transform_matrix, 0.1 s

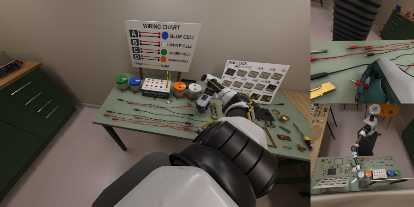R 182 -602 24, -27 1 -96, 5 100 0, 0, tips 18 33 107, 19 53 109, 7 45 63, -10 42 57, -22 40 52. Base. Head -38 50. Camera 55 -55 657, 50 -39 -77, -61 -79 0
matrix: -0.961 0.051 -0.273 0.182 0.049 0.999 0.013 -0.602 0.273 -0.001 -0.962 0.024; gripper: 0.000; thumb: 0.018 0.033 0.107; index: 0.019 0.053 0.109; middle: 0.007 0.045 0.063; ring: -0.010 0.042 0.057; little: -0.022 0.040 0.052
base: 0.000 0.000 0.000
head: -0.662 0.871

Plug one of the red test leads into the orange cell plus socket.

matrix: -0.954 0.050 -0.294 0.189 0.062 0.998 -0.033 -0.603 0.292 -0.049 -0.955 0.030; thumb: 0.018 0.044 0.100; index: 0.023 0.035 0.094; ring: -0.011 0.043 0.056; little: -0.021 0.040 0.052
